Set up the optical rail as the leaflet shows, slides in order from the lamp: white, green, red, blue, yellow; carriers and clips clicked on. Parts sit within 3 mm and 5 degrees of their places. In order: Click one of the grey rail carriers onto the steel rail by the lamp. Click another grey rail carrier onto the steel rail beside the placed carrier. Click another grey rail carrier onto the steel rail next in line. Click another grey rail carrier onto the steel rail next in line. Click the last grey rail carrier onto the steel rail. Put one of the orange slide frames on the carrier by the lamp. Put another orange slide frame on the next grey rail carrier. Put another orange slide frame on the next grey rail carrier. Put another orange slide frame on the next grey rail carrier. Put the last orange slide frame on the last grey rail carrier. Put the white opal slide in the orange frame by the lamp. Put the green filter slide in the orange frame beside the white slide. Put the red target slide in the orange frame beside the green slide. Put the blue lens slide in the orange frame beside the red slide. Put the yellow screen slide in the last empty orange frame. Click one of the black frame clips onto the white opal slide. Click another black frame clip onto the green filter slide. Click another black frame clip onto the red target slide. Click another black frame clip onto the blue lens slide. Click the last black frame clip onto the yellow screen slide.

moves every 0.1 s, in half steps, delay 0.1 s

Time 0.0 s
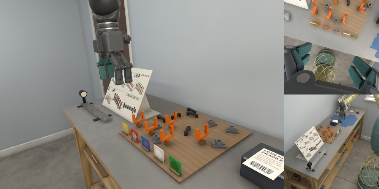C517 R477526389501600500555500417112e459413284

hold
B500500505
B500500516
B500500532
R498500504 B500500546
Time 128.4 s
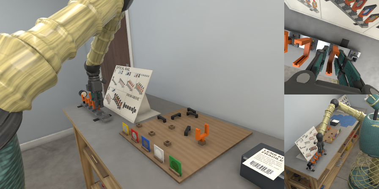C517 R429584499498600501558502419030e483459414

R501438497e505470476
R507426492499500498506e512468468
R528422480e526462453
R550430462e542460440
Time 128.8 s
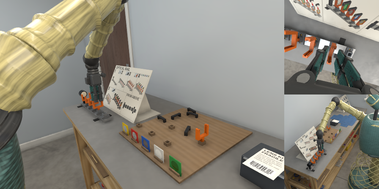C517 R430569497499600501558501419035e486451406

R569448447e553464431
R578472439e558476428
R583490436e561484429
R583498436e559490430
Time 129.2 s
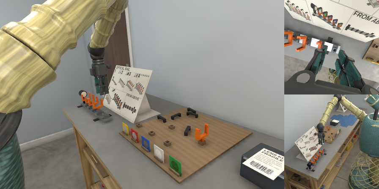C517 R445560485499600501558502419036e499445390

R583504436499502498500e557496431
R585508435e556500429
R584510434e553500428
R581508436e551502427
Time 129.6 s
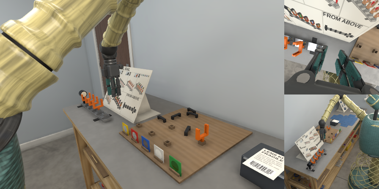C517 R464561471499600501558502418036e511444374

R583506436e550506426
R583508436497502499500e547508425
R583508436e543510422
R583508436e542514421
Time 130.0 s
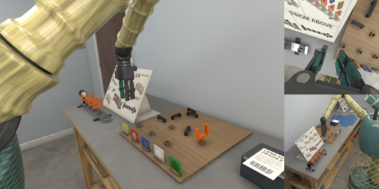C517 R483562457499600501557501418036e522446357

R582508435e540516417
R583506436e536516417
R583508436e534520418
R582508437e531522418
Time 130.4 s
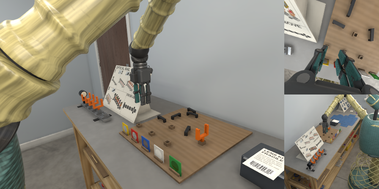C517 R502564442499600501557501418036e531451338

R583508436e529526417
R583506436499502498500e525526419
R583506436e522530418
R583506436e519532420
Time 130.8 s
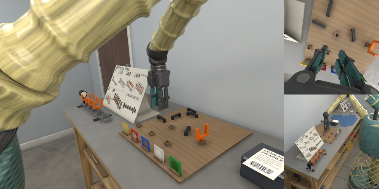C517 R520566428499600501556501417036e537457318

R583508436e517534421
R583508439e515536425
R581510440e511538430
R576512443e509538435
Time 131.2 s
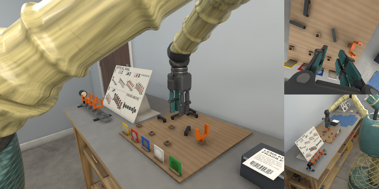C517 R539568414499600501556501417036e541466300

R565510452499502498500e506532450
R550510462e503524461
R530512476e503516480
R518510487e501508490
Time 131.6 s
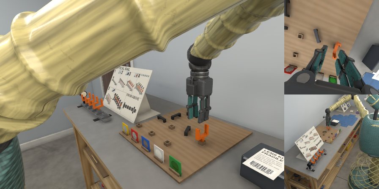C517 R552571404499600501556501417036e542473291

Re501502502
R500500500
R498498501499500498500
hold
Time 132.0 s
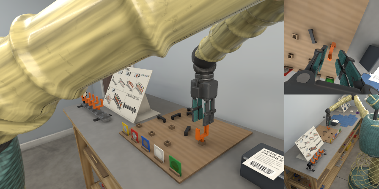C517 R553572403500600500556501417036e542473290

R498500501
R500512500
R501526497
R499542498e508516509
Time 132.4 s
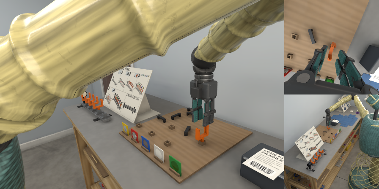C517 R554574403500600500556500417036e543473291

R499552498e510518513
R499550498e508514514
R498542501e507512512
R498530501e506510510
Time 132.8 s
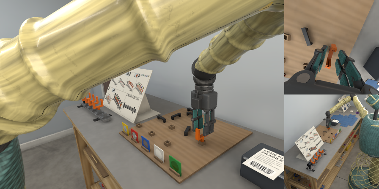C517 R554585402500600500556500417036e544477294

R498518501e504506507
R497506499
hold
hold
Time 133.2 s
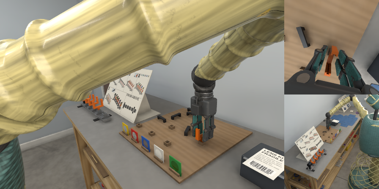C517 R554589402500600500556500417036e545477295

R500500500500502500464
hold
hold
R498498501
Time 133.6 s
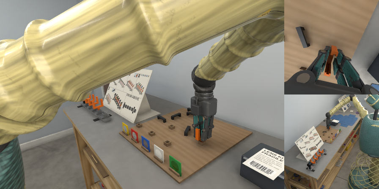C517 R554589402500600500555500416014e545477295

hold
hold
hold
R498488501
R498474501
